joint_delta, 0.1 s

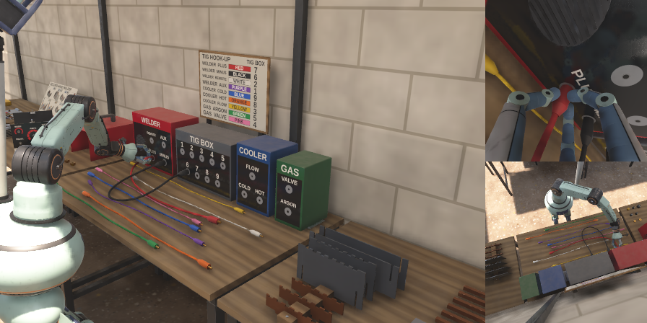R joints -43 63 69 73 -47 12, 648 413 69, 90 -7 -42, 15 -87 47, 16, tips 0 -19 144, 10 5 142, -13 12 144. Torso joints 276. Base. Camera -529 -1393 782, 68 66 -33, 70 -71 1

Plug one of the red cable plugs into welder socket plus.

R506509482504505491496t500526486i476486480m529479476 B500500500
